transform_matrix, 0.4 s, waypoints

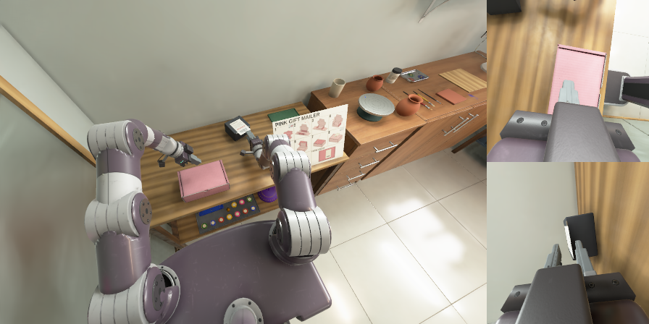R 671 -300 846, 99 1 -14, -14 -4 -99, 30. L 535 14 922, -1 -49 -87, -100 4 -1, 0. Base. Head -20 56. Camera 10 -25 1635, 52 -19 -83, -34 -94 0
right matrix: 0.018 -0.138 0.990 0.671 -0.999 -0.042 0.013 -0.300 0.039 -0.990 -0.138 0.846; gripper: 0.030
left matrix: -0.035 -0.999 -0.013 0.535 -0.871 0.037 -0.490 0.014 0.491 -0.006 -0.871 0.922; gripper: 0.000
base: 0.000 0.000 0.000
head: -0.349 0.978

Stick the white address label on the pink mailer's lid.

right matrix: 0.027 -0.137 0.990 0.707 -0.999 -0.041 0.021 -0.293 0.038 -0.990 -0.138 0.836
left matrix: -0.035 -0.999 -0.012 0.535 -0.868 0.037 -0.495 0.015 0.495 -0.007 -0.869 0.921
head: -0.347 0.978
